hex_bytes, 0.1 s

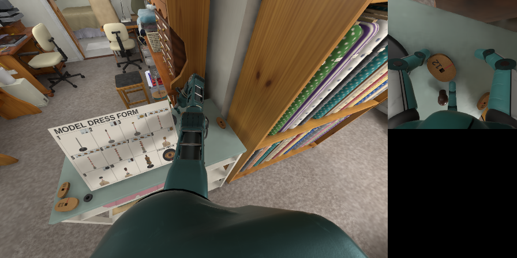R -37 586 600, 9 98 19, 99 -10 4, 99, tips 0 -58 153, 50 29 152, -50 29 152. Base. Head -24 52. Camera 1392, 0 79 61, 100 0 0

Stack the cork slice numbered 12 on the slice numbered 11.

7FB800817800800800539800800800800800800800800800800800800800800
